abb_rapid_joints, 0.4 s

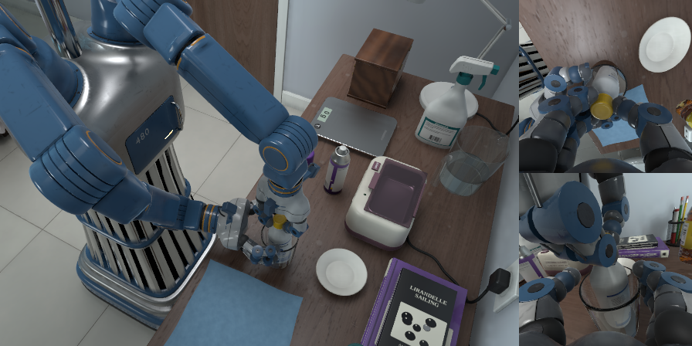R joints 23 82 6 105 -37 -85 76, 554 -101 901, 95 30 -3, 28 -93 -24, 68, tips 0 -42 116, 15 41 118, -15 55 117. L joints -45 90 -56 52 45 64 173, 569 -100 951, 0 0 -100, 96 -27 0, 13, tips 0 18 114, 16 -18 117, -16 -18 117. Torso joints 291. Camera 720 -500 1631, -28 56 -78, 88 47 1
T_ROB_R: MoveAbsJ [23.3,82.5,5.6,104.9,-37.1,-84.6,75.9], vmax, fine, tool0;
T_ROB_R: g_MoveTo 67.9;
T_ROB_R: Set_thumb [0.0,-42.2,115.8];
T_ROB_R: Set_index [15.3,41.4,117.5];
T_ROB_R: Set_middle [-15.2,55.3,116.9];
T_ROB_L: MoveAbsJ [-45.1,90.3,-55.6,51.8,44.6,64.5,173.1], vmax, fine, tool0;
T_ROB_L: g_MoveTo 13.5;
T_ROB_L: Set_thumb [0.0,18.3,114.3];
T_ROB_L: Set_index [15.8,-17.5,116.7];
T_ROB_L: Set_middle [-16.3,-18.0,116.7];
Set_torso [291.2];

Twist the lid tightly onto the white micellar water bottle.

T_ROB_R: MoveAbsJ [23.3,82.5,5.6,104.9,-37.1,-84.5,76.0], vmax, fine, tool0;
T_ROB_R: g_MoveTo 57.1;
T_ROB_R: Set_thumb [0.0,-34.6,115.9];
T_ROB_R: Set_index [15.4,34.0,117.6];
T_ROB_R: Set_middle [-15.3,55.2,116.6];
T_ROB_L: MoveAbsJ [-44.9,90.5,-55.5,51.7,44.7,64.4,173.2], vmax, fine, tool0;
T_ROB_L: g_MoveTo 0.3;
T_ROB_L: Set_thumb [0.0,4.9,106.3];
T_ROB_L: Set_index [10.2,-6.0,110.5];
T_ROB_L: Set_middle [-10.6,-5.2,109.8];
